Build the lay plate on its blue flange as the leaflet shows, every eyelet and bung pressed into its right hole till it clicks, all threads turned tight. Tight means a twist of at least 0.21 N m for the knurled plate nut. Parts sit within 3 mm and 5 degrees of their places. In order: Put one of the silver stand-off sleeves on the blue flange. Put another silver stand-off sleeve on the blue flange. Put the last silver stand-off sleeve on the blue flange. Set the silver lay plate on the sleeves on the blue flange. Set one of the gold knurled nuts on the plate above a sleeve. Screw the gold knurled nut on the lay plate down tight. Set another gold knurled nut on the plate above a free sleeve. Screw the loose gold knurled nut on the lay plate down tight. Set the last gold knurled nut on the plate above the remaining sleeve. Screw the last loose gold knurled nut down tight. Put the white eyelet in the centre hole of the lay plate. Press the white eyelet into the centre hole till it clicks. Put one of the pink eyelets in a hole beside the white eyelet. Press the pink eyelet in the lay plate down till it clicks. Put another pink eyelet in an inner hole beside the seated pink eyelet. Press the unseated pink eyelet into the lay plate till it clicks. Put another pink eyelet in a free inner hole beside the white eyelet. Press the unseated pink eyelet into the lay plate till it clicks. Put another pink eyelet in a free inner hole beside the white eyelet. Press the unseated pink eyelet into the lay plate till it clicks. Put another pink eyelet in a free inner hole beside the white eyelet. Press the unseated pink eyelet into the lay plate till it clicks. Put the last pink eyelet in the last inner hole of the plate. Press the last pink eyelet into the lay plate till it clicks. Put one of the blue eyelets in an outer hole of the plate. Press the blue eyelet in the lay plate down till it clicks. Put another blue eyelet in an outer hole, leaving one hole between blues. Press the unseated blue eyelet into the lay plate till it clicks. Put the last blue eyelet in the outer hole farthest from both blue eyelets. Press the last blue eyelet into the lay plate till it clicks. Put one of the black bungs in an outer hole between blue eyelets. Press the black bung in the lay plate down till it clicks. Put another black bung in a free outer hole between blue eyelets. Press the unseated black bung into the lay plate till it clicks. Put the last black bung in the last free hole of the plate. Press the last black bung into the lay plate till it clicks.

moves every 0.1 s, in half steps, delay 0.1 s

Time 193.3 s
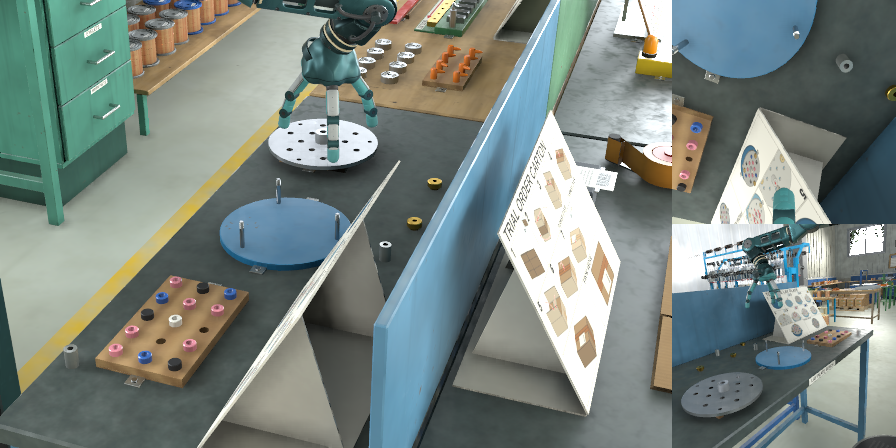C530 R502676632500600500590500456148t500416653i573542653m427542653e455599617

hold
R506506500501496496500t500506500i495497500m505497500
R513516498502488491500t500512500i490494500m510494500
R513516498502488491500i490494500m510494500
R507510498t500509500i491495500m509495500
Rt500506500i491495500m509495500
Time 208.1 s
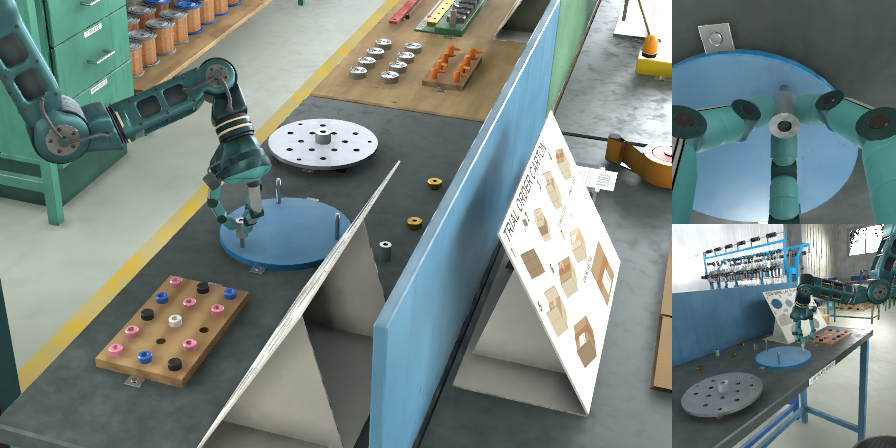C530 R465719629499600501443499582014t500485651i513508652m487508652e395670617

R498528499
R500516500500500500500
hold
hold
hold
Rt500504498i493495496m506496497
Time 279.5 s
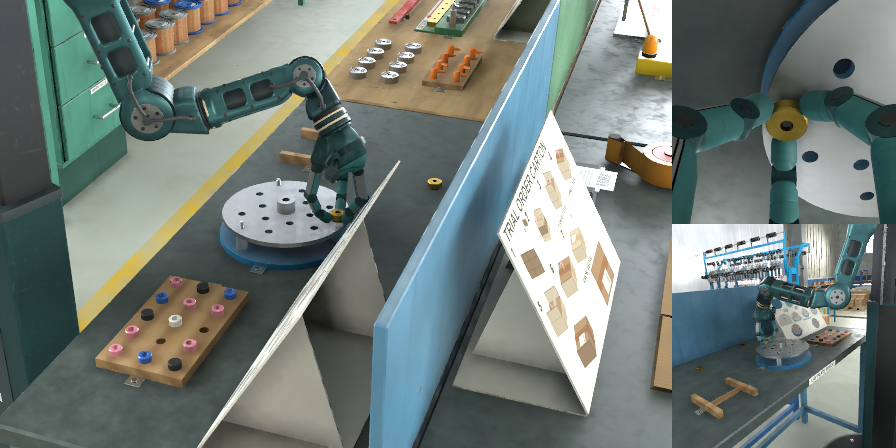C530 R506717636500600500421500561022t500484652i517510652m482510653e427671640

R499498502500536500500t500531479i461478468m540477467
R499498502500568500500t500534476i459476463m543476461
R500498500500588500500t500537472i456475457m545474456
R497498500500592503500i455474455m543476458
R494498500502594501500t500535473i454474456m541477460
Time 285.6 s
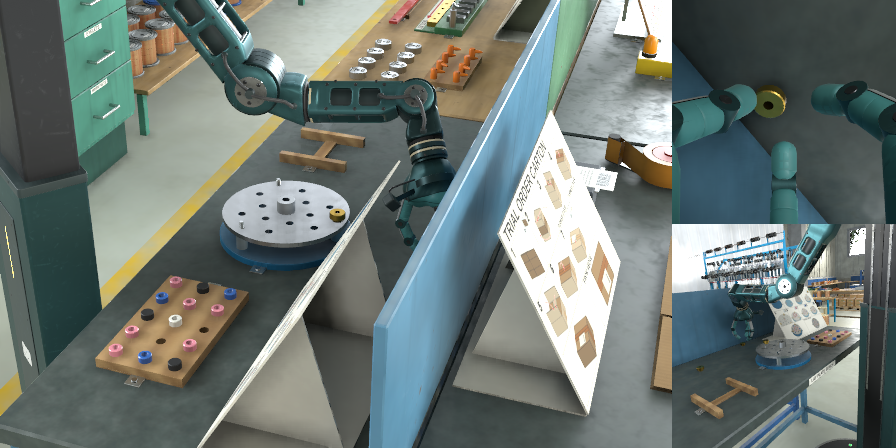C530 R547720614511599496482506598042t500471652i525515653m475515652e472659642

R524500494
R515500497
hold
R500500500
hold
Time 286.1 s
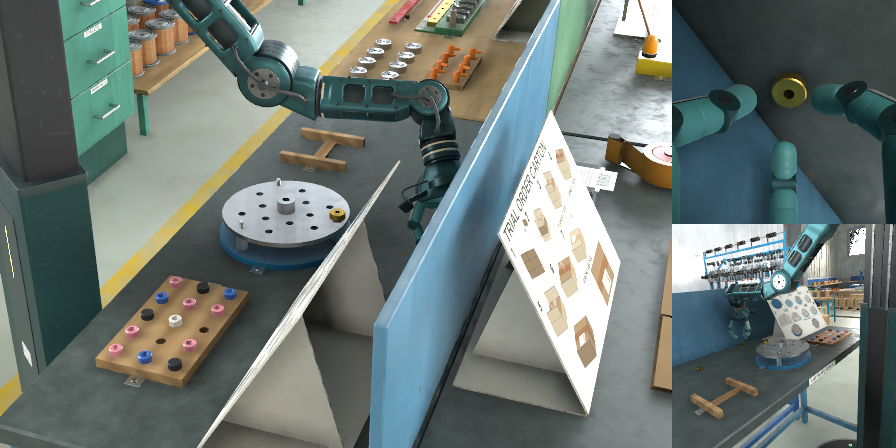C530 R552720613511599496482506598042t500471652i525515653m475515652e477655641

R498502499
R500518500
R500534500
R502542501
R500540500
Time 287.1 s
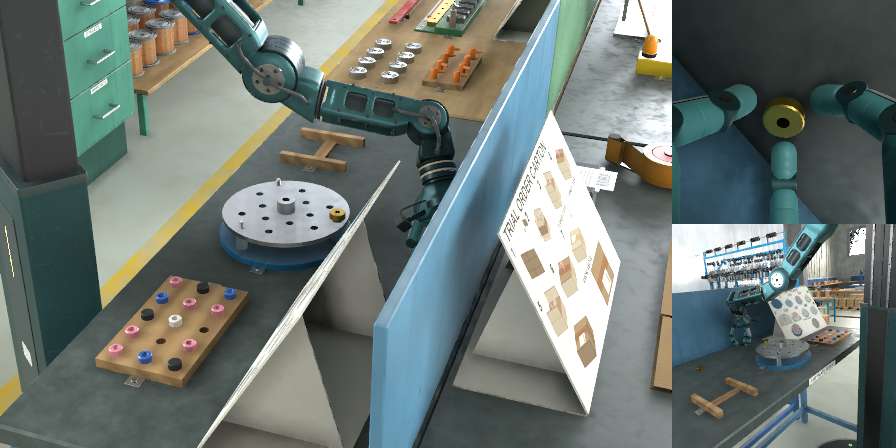C530 R551729613512599496482506598042t500471652i525514652m475515652e479653641

hold
Rt500505500
Rt500505500i496497500m504498500
Rt500505500i496498500m504498500
Rt500505500i496498500m504498500
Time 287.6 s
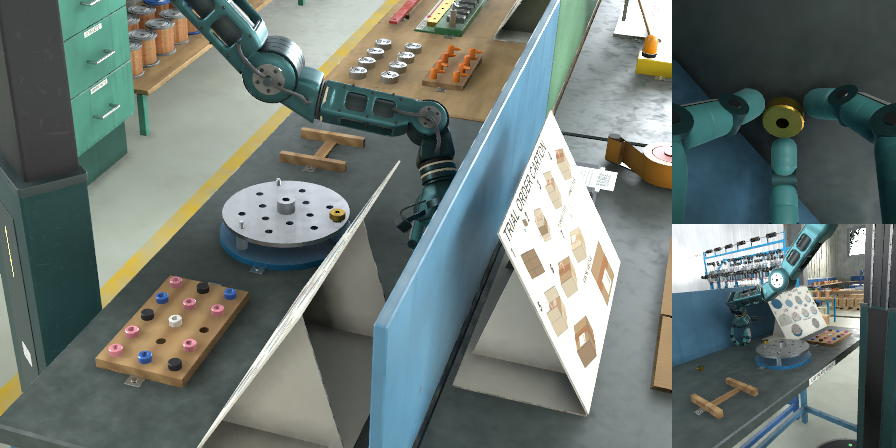C530 R551729613512599496482506598030t500477652i520511653m479512652e479654641

Rt500505500i496497500m504498500
Rt500501500i495497500m504498500
Rt500505498i494496497m506497498
R500500500t500513493i484491490m516491491
Rt500521489i476486483m524486484
Rt500521488i474485482m525485483
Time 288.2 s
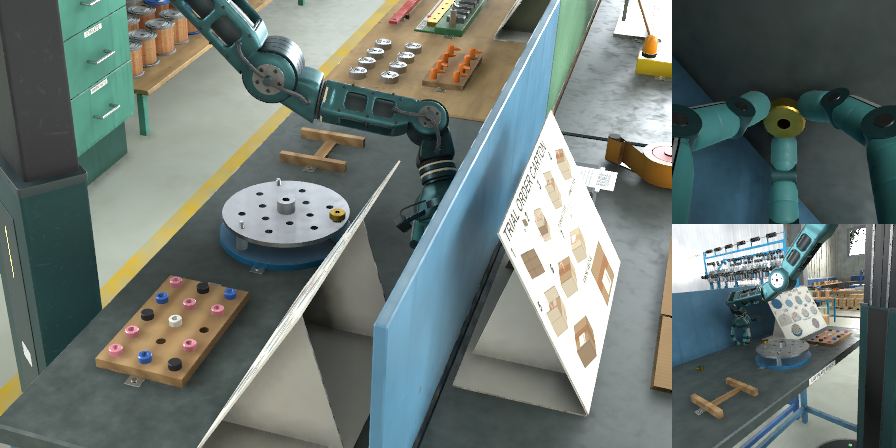C530 R551729613512599496482506598023t500481652i516510653m482510652e479654641

R500488500
R500466500t500519490m523486485
R499440504500492500500
R494418510500480503500
R487410524499468504500
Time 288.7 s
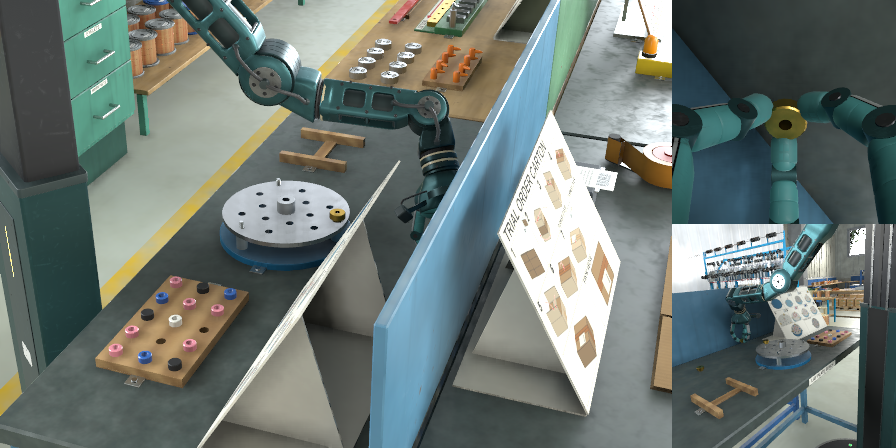C530 R551723613512599496480506598020t500483651i516509652m483510651e476656641

R479416543499462504500
R472434560499460504500
R467452575500460503500
R462468584499462502500
R459482587499462502500
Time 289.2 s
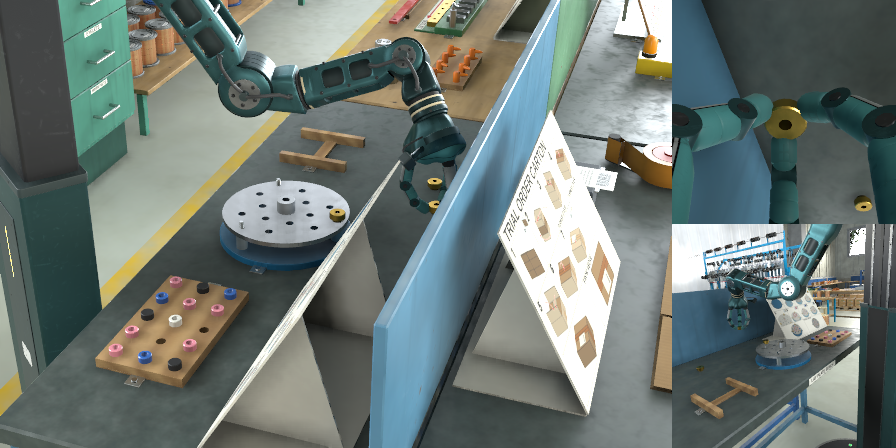C530 R545704625510600499450506587020t500483651i516509652m483510651e467662645

R458492588500460503500
R458498588502460504500
R458500588500460503500
R458500588500460503500
R460500589502460501500
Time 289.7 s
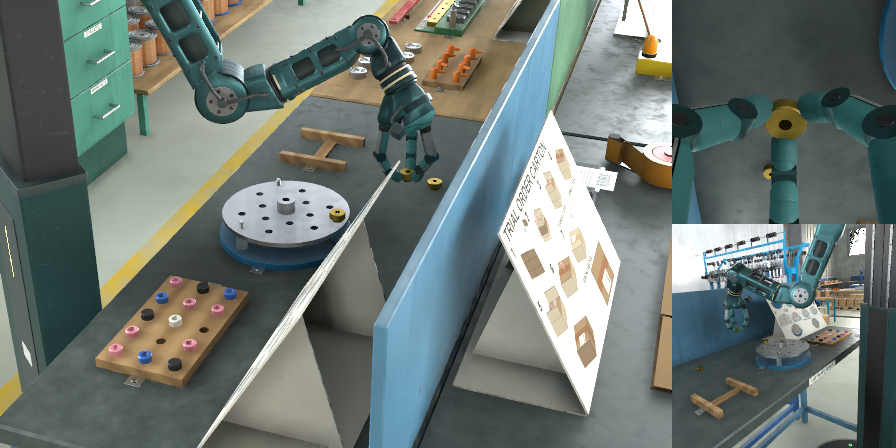C530 R535702648508600501423506564020t500483651i516509652m483510651e455668652

R460500589502462501500
R458500588502462501500
R458500588503460503500
R458500588503460503500
R458500588502460501500
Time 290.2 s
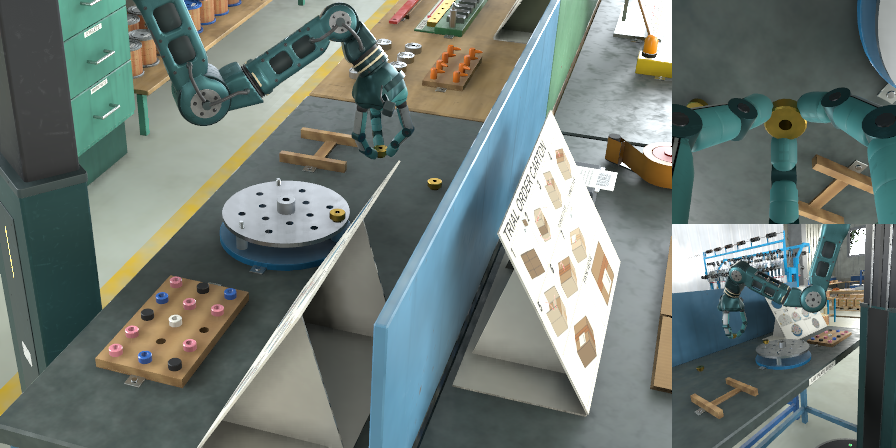C530 R524701671506600504406504533020t500483651i516509652m483510651e446671656

R458500588502462501500
R460500589503464500500
R457500592503474500500
R453500597502486501500
R458500588
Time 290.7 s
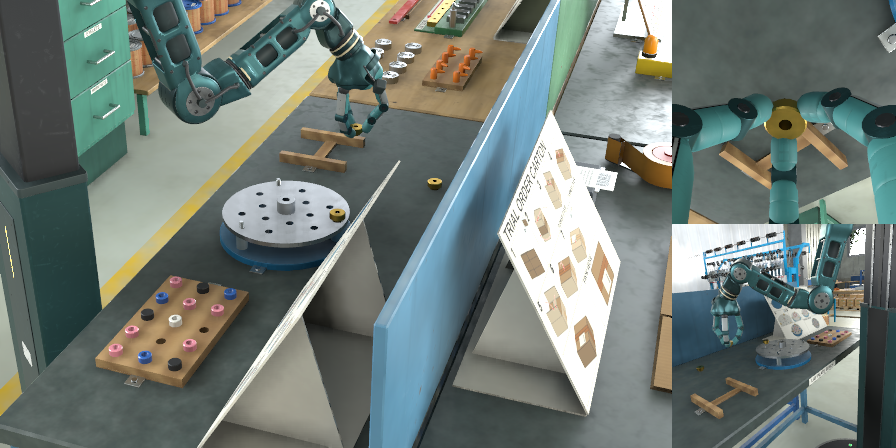C530 R514702692504600506400504504020t500483651i516509652m483510651e441672659

R467500572i474484482m524488486
R479498545m524488486
R491498519m524488486
Rm524488486
Rm524488485
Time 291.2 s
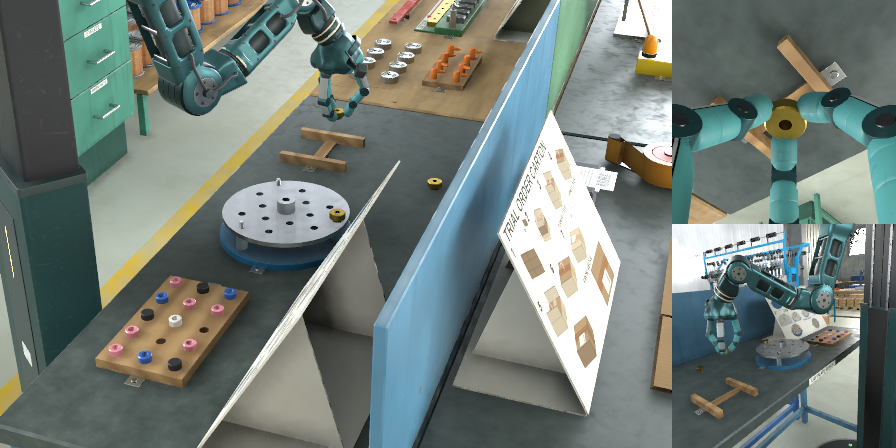C530 R505702710503600506400503500020t500483651i516509652m483510651e441671665

Rm524488485
R500500500m524488486 B497500497
Rm524488486 B488500487
Rm524488486 B475501471
Rm524488485 B462502450
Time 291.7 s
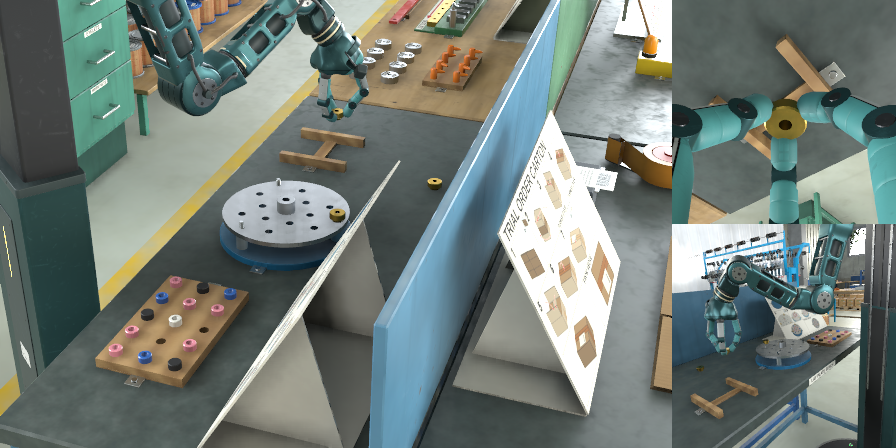C530 R504702709503600506400503500020t500483651i516509652m483510651e440671664

R492494491m524488485 B451504433
R495494490501502498500m524488485 B443505423
Rm524488485 B436506417
Rm524488485 B433507416
Ri474484481m524488485 B432508416
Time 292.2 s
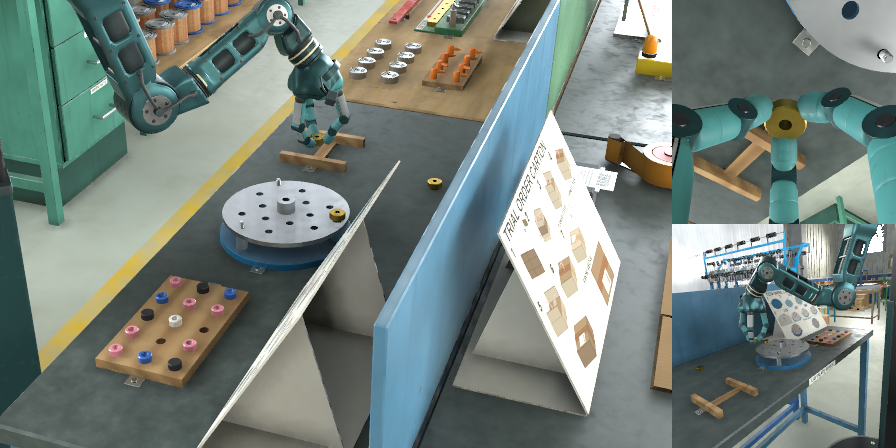C530 R494701675505600506402503521020t500483651i516509652m483510651e422671645

Rm524488485 B435507421
Rm524488485 B439507430
Rm524488486 B447506442
Ri474484482m524489486 B458505454
R505502504m524489486 B470504471
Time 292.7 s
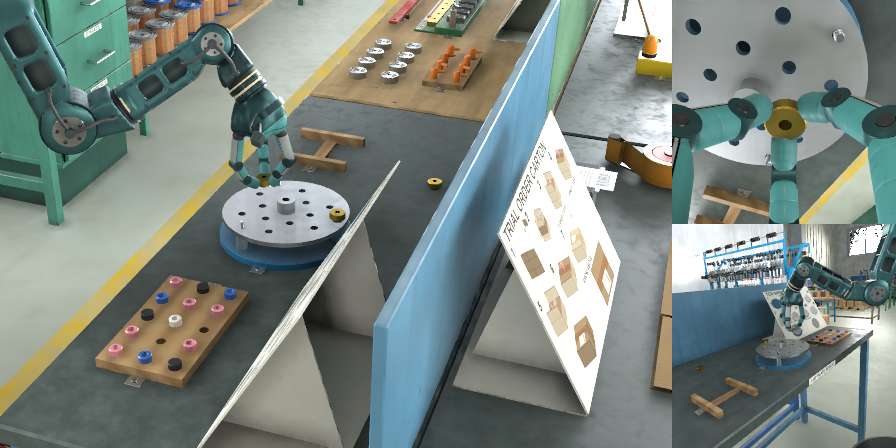C530 R472701635506600504412504547020t500483651i516509652m483510651e395671625

R506504505m524489486 B484503487
R506504505499498502500m524489486
Rm524489486
Rm524489486
Rm524489486
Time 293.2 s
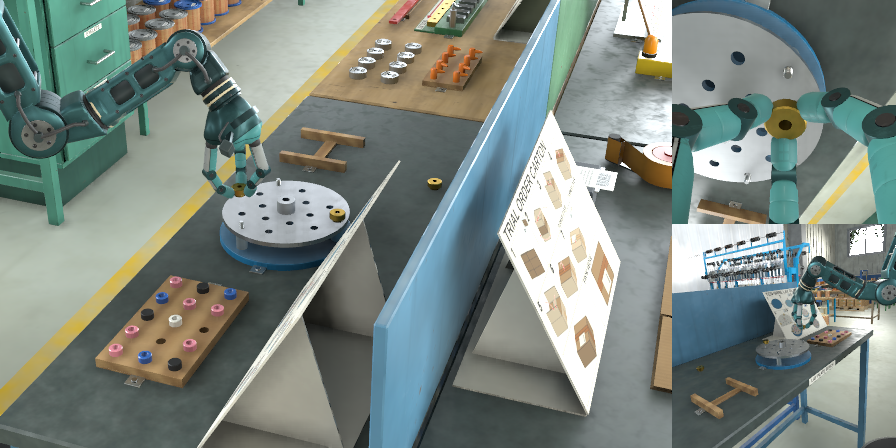C530 R465702630506600504414504550020t500483651i516509652m483510651e387671623

Rm524489486
Rt501518491m524489486
Rt501518491m524489486
Ri474484481m524489485
Ri474484481m524489485
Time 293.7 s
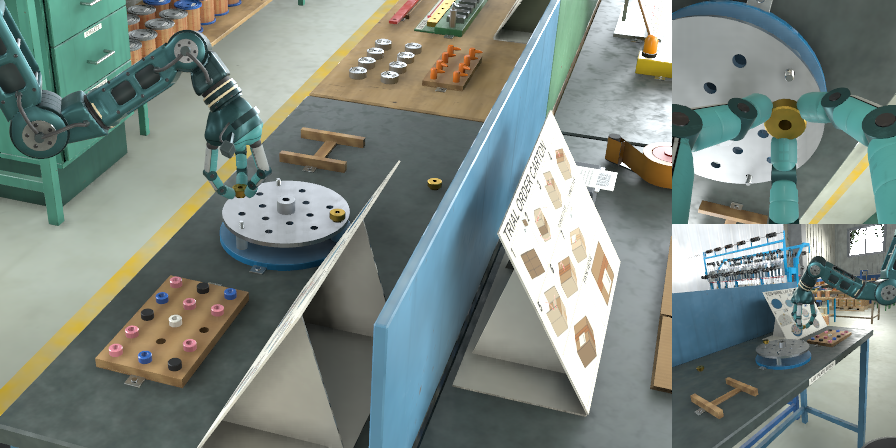C530 R465701629506600504414504551020t500482652i516509652m483510651e387671623

Ri474484481m524489485
R498500499i474484481m524489486 B500500500
R497508497t501519490i474484481m524489486
R496518499500502500500t501519490i474484481m524489486
R496524499m524489486
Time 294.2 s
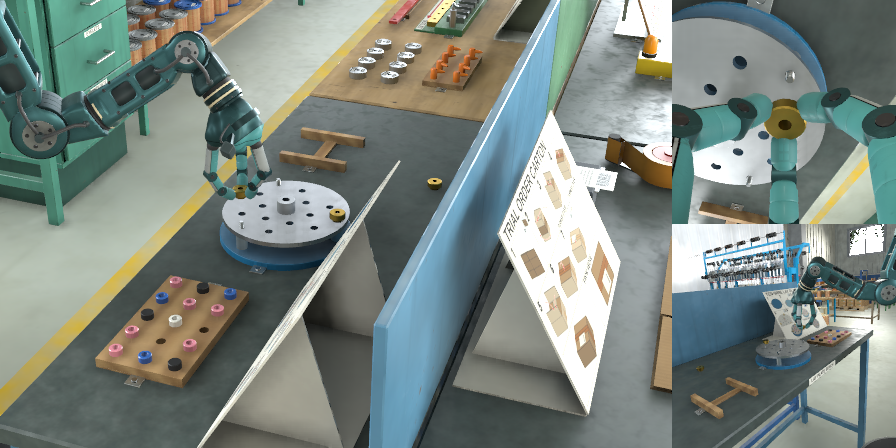C530 R465702628506600504414504551020t500482652i516509652m483510651e387671622

R500524500m524489486
R501514498m524489486
R500504500i474484482m524489486
Ri474484482m524489486
R500500500t501518490i474484481m524489486
